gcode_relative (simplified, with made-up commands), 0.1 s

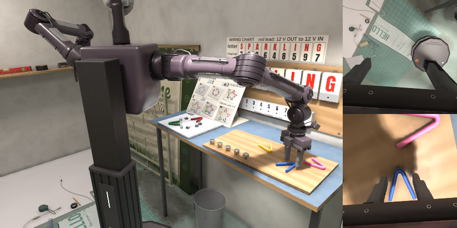R 182 -699 40, 0 0 -100, -74 -67 0, 48. L 327 462 331, 0 0 -100, 0 -100 0, 110. Base. Camera -777 -601 571, 86 40 -33, 40 -91 -5

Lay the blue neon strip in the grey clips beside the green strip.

T1 G91 G1 X-0.1 Y-0.1 Z-3.9
